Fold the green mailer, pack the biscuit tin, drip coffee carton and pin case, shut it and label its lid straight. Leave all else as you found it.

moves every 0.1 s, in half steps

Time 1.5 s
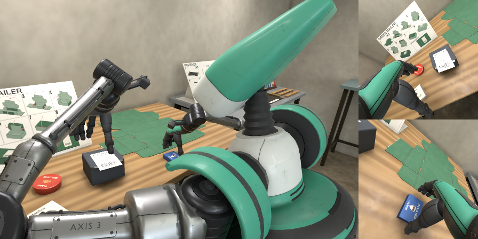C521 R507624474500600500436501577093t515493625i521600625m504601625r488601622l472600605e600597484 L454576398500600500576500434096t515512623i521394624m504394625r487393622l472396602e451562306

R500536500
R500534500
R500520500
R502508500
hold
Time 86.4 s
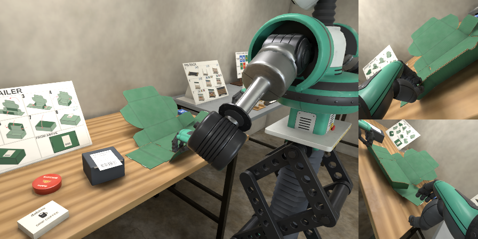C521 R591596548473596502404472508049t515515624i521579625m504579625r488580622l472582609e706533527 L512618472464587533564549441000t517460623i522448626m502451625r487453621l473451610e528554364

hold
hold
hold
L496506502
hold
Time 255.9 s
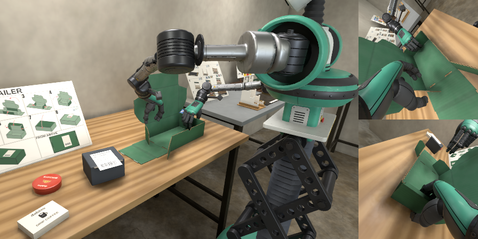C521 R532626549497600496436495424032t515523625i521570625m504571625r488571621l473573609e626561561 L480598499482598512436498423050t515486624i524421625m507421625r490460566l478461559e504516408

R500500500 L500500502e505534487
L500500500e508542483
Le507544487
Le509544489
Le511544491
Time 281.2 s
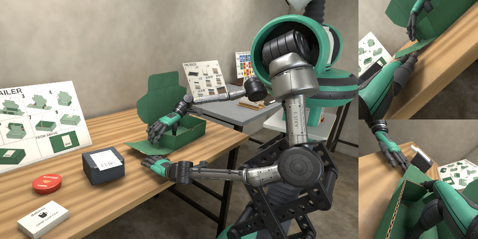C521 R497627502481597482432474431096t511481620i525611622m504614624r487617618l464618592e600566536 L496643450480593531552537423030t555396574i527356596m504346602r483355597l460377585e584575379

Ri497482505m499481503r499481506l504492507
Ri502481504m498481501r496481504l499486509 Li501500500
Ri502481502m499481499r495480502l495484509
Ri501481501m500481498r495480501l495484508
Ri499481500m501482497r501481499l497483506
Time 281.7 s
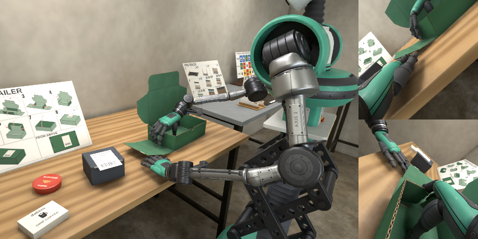C521 R497627502481596482432474431086t511481620i524582628m503582626r482585625l464598605e600566536 L496643450480593531552537423030t555396574i527357597m504346602r483355597l460377585e584575379

Ri498481498m501483496r504482498l498483505
Ri498482497m501485497r505483497l499483504
Ri498482495m501486496r504483495l500483502
Ri498483494m501487497r503483494l501483501 Li500499499
hold
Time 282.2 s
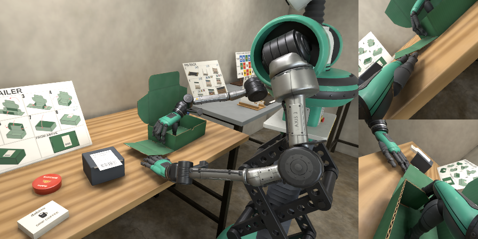C521 R497627502481596482432474431060t511481620i521554623m504558621r487557620l463572611e600566536 L496643450480593531552537423030t555396574i527357597m504346602r483355597l460377585e584575379

Ri499490495m500488496r502486493l509487498
Ri500494496m500490495r502486492l511488497
Rr502486490l510489497
Rr502487489l503496499
Rr501492492l499500501
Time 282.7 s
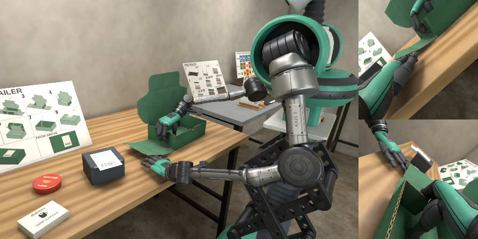C521 R497627502481597482432474431048t511481620i520544618m504546616r490539609l474555608e600566536 L496643450480593531552537423030t555396574i527356597m504346602r483355597l460377585e584575379

Rr501499499
Rr498510508
Rr497513510 L497486506500510500500
Rr498514510 L495468511498520500500
R506506503491500505500r500515508 L493452513496524498500
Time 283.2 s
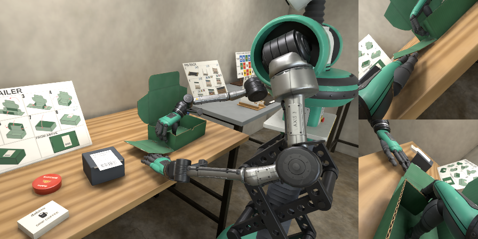C521 R497627502481596482432474431048t511481620i520544618m504545616r488546614l472557609e600566536 L496640451482593532547537419030t555396574i526357597m504346602r483355597l460377585e581574377

R510502505485500512500r501511506 L495444510496524498500
R511500507480500516500r501501501 L495440511498524498500i501499498
R513500509480500518500r500491496 L495440513498526500500
R513502509480498520500r500489494l501501499 L492444521498530500500
R513502509478498520500m500500501r500492495 L489448529498532500500
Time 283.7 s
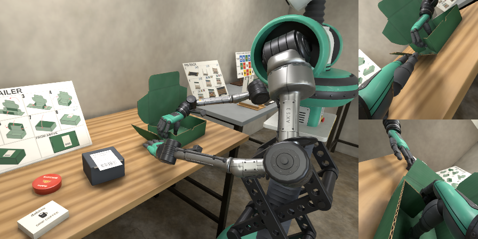C521 R498624504470591470437458435047t511482621i520544618m505545615r489547615l473557609e605570536 L494626455490594532527534410029t555396574i526358597m504346602r483355597l460377585e570570372

R511504509478498518500i500499500 L488454537498534498500
R511506507478498518500 L488458541498536498500i501498498
R511506507478498520500 L489464543498536500500
R511506507478498520500 L491470545498536500500i501498498
R508510503484500514500 L491476545496536500500
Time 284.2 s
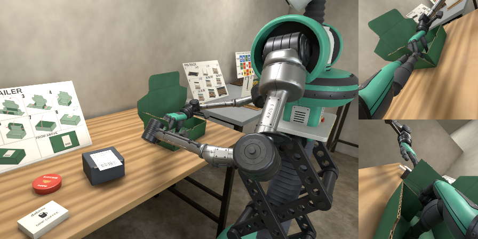C521 R500621505459580457445440442045t512484621i520543618m504545616r489544613l473558608e609573534 L492615465501595532498532405030t555396574i527356596m504346602r483355597l460377585e553568376

L489480545496536500500
R502514498494500503500 L492488533498524500500
hold
hold
Li501500500
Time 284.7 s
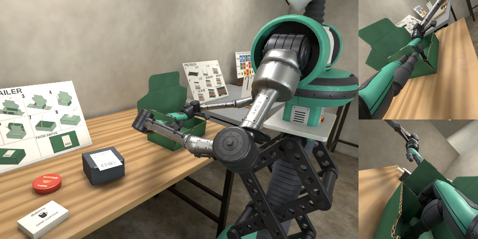C521 R500621506457578455446438443045t512484621i520543618m504545616r489544613l474558608e609573533 L491613471507595529482530406030t555396574i527356596m504346602r483355597l460377585e544568382

Rl499499501 Li500500501
Rt501499500 L500506486502488500500
Rt500501500l500499500 L501514468502474500500
Rl500500499 L505524454502464498500i500502502
L507528452502462498500i500503503
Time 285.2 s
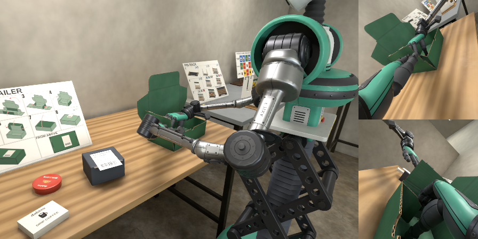C521 R501621506457578455446438443045t512484621i520543618m504545616r489544613l473558609e609573533 L492614467503595531493531405030t555396574i527356596m504346602r483355597l460377585e551568376

L509536453502460500500i500502502
R500512496t501500500 L509542457502460502500i501499498
R500482498496498502500l500499500 L510552461504462500500
R504442498498498500500 L510558465504464500500i501498497
R509422511507494495500l501499500 L509544475502474500500
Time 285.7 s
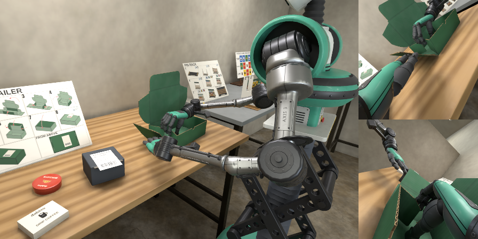C521 R501617506458579455446438443044t512484621i520543618m505545616r489544613l473558608e611573536 L494627455491594533529534411030t555396574i527357597m504346602r483355597l460377585e570570372

R521436526518490486500t500502501 L505518489500488502500i499500500
R526454539524490479500t501507502i501509504m499508504r499508504l500505500
R525466545527494475500t502510503i501520506m499517507r499513506l500509501
R525486549525502475500t502511502i501527506m499523507r499525507l499515501
R525506551523512476500t502510501i500526504m500524505r499527505l500513501e516480536
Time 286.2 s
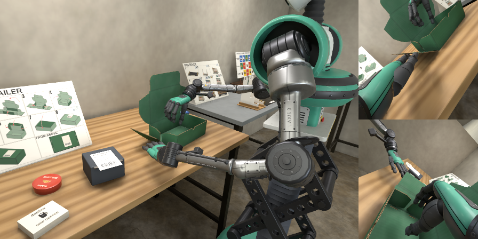C521 R507606516475592470440461430051t514493624i522560624m503560623r488557618l474566609e613565551 L495629453488594533533535412030t555396574i526357597m504346602r483355597l460377585e573570372

R527520551521520476500t501508501i500518502m500518503l500513500e523488529
R527524551520524478500t501507500m501512501r500512501l499511500
R526526553520526478500t500506500i500504500
R524530553520526478500t500506500
R521546547518522480500t500505500r500501500 Li500500501
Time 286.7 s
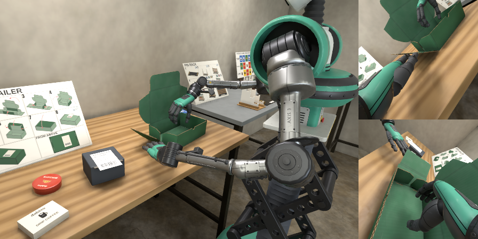C521 R514612529489599489423485438059t515504624i522578625m504579625r488579621l472581610e619562557 L495629453488594533533535412030t555396574i526357597m504346602r483355597l460377585e573570372

R518566538514518483500t500505500 Li501500500
R511574525509512491500t500505500
R503570510t500505500
R500556502t500505500 Li500499499
R500542498 Li499500500
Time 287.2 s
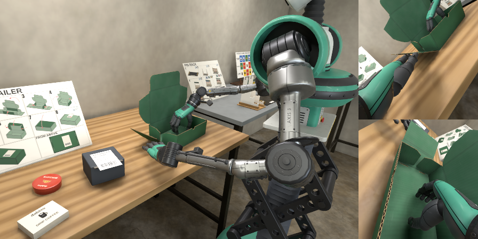C521 R517629536498600498416498446052t515512624i521579625m504579625r488579621l472582610e618564555 L495629453488594533533535412030t555396574i527357597m504346602r483355597l460377585e573570372

R500524500 Li500499500
Rt499503500
Rt499504500
Rt499505501 Li500500499
Li500499498
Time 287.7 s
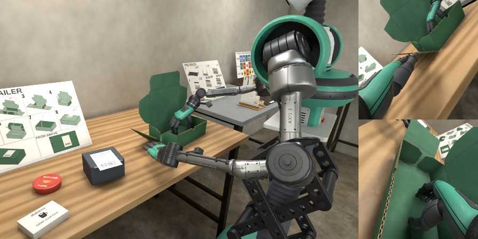C521 R517630536499600500415499447053t516511624i521579625m504579625r488579621l472582610e617564554 L495629453488594533533535412030t555396574i527356597m504346602r483355597l460377585e573570372

Rt499506501
Li500499498
Rt498507500 L498500504i500498497
hold
Rt498508500 Li501498497
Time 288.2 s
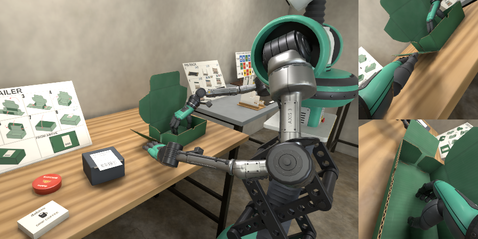C521 R517630536499600500415499447052t516512625i521579625m504579625r488579621l472582610e617564554 L495629453488594533533535412029t555396574i527359600m504346602r483355597l460377585e573570372

Li501498497
Li501497496
Rt497509499 L499494506500504500500i500497497
L506476519498512500500
Rt497509499 L506458533496522498500
Rt497510499 L500450540496530498500i501499498
L489454543496536500500i501498497
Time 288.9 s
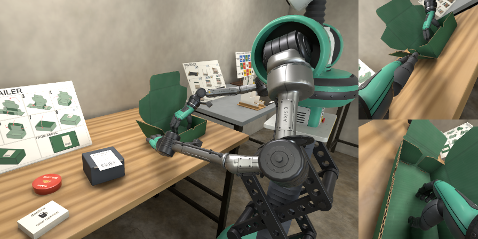C521 R517630536499600500415499447051t515513624i521579625m504579625r488579621l472582610e617564554 L496623457492594532524533409030t555396574i526357598m504346602r483355597l460377585e566569371

L485460547498540500500i501497495
Rt497510500 L485466549498540500500i500499498
L486472551498540500500
Rt497511500 L487480545496534500500
L491490527498520498500i501499499
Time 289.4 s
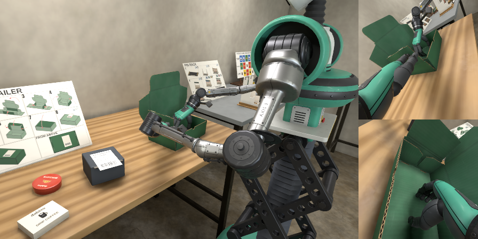C521 R517630536499600500415499447051t515513625i521579625m504579625r488579621l472582610e617564554 L494613470504595530489530405030t555396574i526357596m504346602r483355597l460377585e547568379

hold
Rt497512499
hold
Li501501501
hold
Rt497512498 L498504504
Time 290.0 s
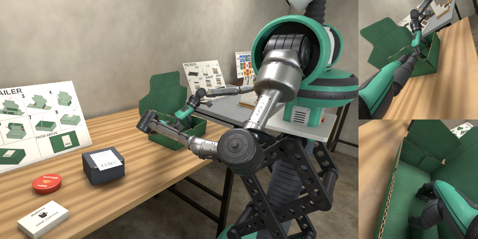C521 R517630536499600500415499447051t515513625i521579625m504579625r488579621l472582610e617564554 L493613471505595530486531406030t555396574i527357596m504346602r483355597l460377585e546568380

hold
hold
Rt496512499
Li500500501
Rt496513499 Li499501501
Lt507505503i499504505m500501502
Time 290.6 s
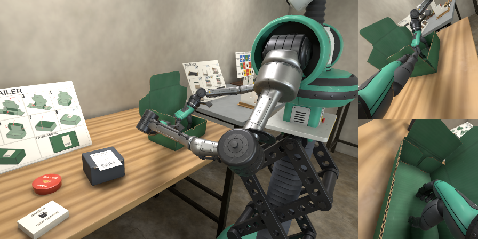C521 R518630536499600500415499447050t515513624i521579625m504579625r488579621l472582610e617564554 L494613471505595530486531406030t555396574i527357597m504346602r483355597l460377585e546568380

Lt522527517i498509510m500510510r501504504l501501501
Lt518557536i496523520m500522517r502513512l503504505
Lt490583546i495531522m500535519r504528520l506507508
Lt443592535i497524516m500536514r504525517l509513513
Rt496514499 Lt446565517i498517508m500523507r503522512l509514512
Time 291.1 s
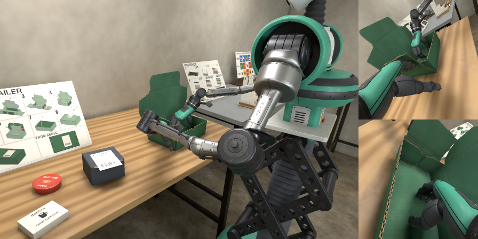C521 R518630536499600500415499447050t515514624i521579625m504579625r488579621l472582610e617564554 L494613471505595530486531406087t543490626i521390622m504386624r487382617l467387596e546568380

Lt460536501i500509504m500513503r501514506
Lt486513497i500505502l503506504
Lt493505498i500499500m500503500
Li500498499l501501501
L496502504t498499500i500501500m500502499r500502500
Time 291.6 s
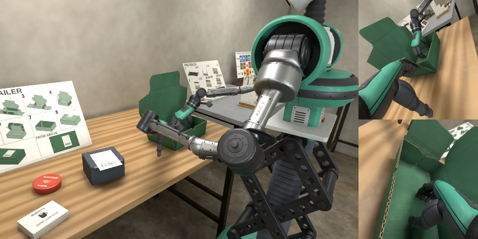C521 R518630536499600500415499447050t515514624i521579625m504579625r488579621l472582610e617564554 L494613471505595530486531406096t516512623i521397625m504394626r487393622l472395602e546568380

L491498507504504498500t499493501i500507500m500507499r500507500l501505503
L488494515508508499500t499488501i500510500m500512500r500512500l501509505
L484490520510510497500t500484501m500513500r500511500l500509504
L483490522510512497500t500487500i500509499m500513500r500511500l500509504
L483488522512512497500t500487500i500511500m500512500r500511500l500508503
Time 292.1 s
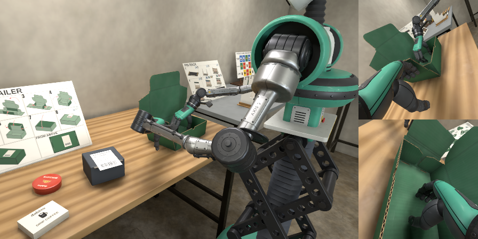C521 R518630536499600500415499447050t515514624i521579625m504579625r488579621l472582610e617564554 L491611475509592537480538410068t515495624i521411625m504412625r487408622l472407608e543570385

L483490522512512497500t500493500i500512500m500511500r500511500l500511502
L484490520512512497500t500493500i500505500m500505500r500510500l500507501
L484490520512512497500t500498500m500501500r500505500l500505500
Rt496514498 L487490523513510495500t501485499i500506500m500503500r500503500l500502500
L491494523511508495500t502472495i500515499m500507499
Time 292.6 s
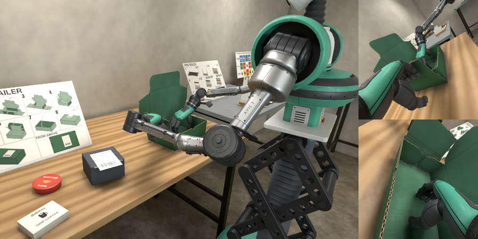C521 R518630536499600500415499447050t515514624i521579625m504579625r488579621l472582610e617564554 L489607481516587546472549417046t516482624i521421625m504421625r487419622l472417609e539571393

L495496524511508495500t503465491i500519497m500510498
L495496524511508495500t499510501i500496500m500498500l500501500
L493494523513506495500m500494501
L495496526513506495500m500491502
L499494530510512497500
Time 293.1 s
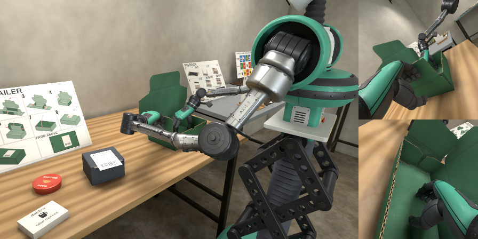C521 R518630536499600500415500447050t515514624i521579625m504579625r488579621l472582610e617564554 L489606487523581554469559425049t515484624i521421625m504420625r487420622l472418609e536572400

L504492539506518497500t500503500m500496501
L509492543500520498500
L513496544496518502500
L518500542489512507500m500499500
L522504543481508510500m500500499
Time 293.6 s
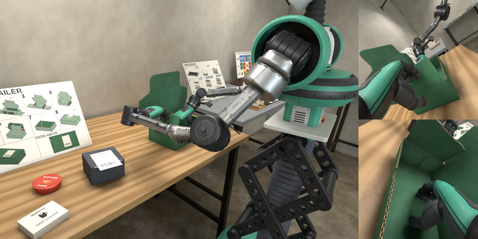C521 R518630536500600500415500447050t515514624i521579625m504579625r488579621l472582610e617564554 L493604497529583548458556428051t515486624i521422625m504418626r487420622l472418609e531571410

L522510541474506515500
L520520540470508517500m500500499
L516528536470510519500i501496500m500501500
Rt497515499 L513536532470510519500
L508542523472508519500i501495500
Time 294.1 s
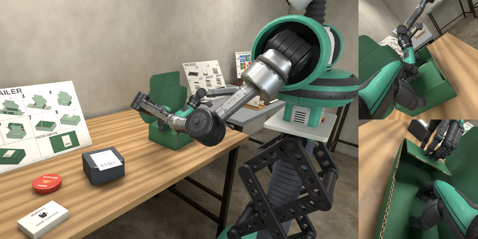C521 R518630536499600500415499447050t515514624i521579625m504579625r488579621l472582610e617564554 L498610504517596523445528422050t515486624i521420625m504421625r487420622l472418609e528568415

L504544517474504517500
L501546508478502516500i499500500
L496546500482500514500i499502500
Rt497514498 L489544491487500511500m500500501
L484542484487500509500
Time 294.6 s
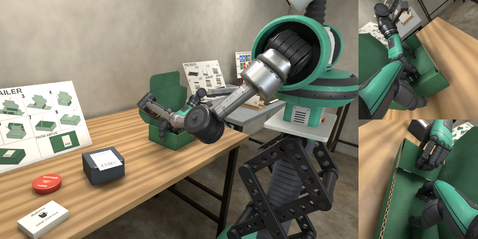C521 R518630536499600500415499447049t515515625i521579625m504579625r488579621l472582610e617564554 L497621504505600507441509420051t515486624i521420625m504420625r487420622l472418609e527568418

L485530488
Rt498512498
Rt498507499 Li501501501m500502500
Rt498506499
Rt499504500 Lt500498500i500500501m500501500r500502500l500501500
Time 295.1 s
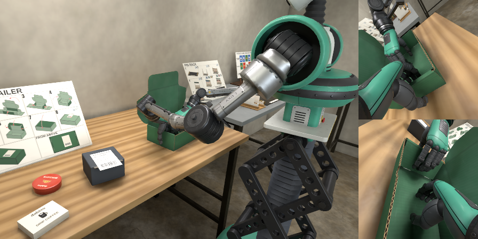C521 R518630536499600500415499447043t514520623i521579625m504579625r488579621l472582610e617564554 L496623503504600504441506419051t515486624i521420626m504420626r487420622l472418609e527568419

Rt499503500 L494504499t500495500r500505500l500504500
Rt499502500 L492504499r500505500l500504500
Rt499501500 L492504499t500495500i500500499r500505500l500504500
Rt499501501 L492502499t500496500r500500499l500504500
Rt499500501 L490502499t500496500l500504500
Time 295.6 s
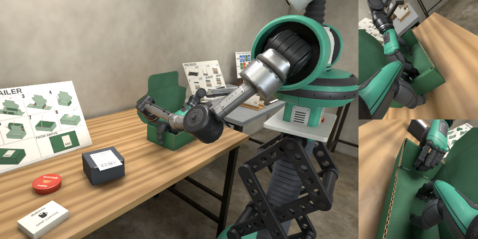C521 R517630536499600500415499447045t514519623i521579625m504579625r488579621l472582610e617564554 L495624502504600504441506420045t515480624i521420625m504420626r487423622l472423609e527567419

Rt499499501 L488502499t500496500l500504500
Rt500498501 L488502499t500496500l500505500
Rt500498501 L490502499t500496500r500500501l500505500
Rt500497501 L490502499500500498500t500496500l501500500
Rt500496501 L490502499t500497500l500499500
